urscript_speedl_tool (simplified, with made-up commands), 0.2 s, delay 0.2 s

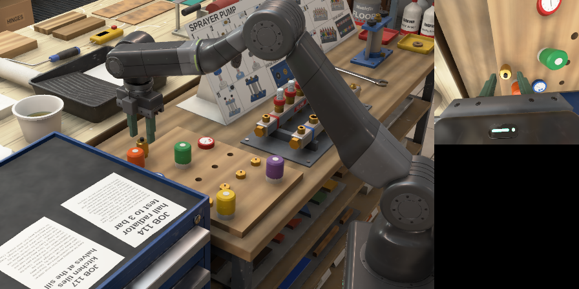R -182 763 1281, 0 100 0, 82 0 -57, 45. Base. Camera 846, 0 53 85, 100 0 0

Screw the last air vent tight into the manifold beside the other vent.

speedl(in_tool([0.003, -0.003, 0.046, 0.03, 0.02, 0.00]), a=5)
rq_move(211)
set_base([0.000, 0.000, 0.00])
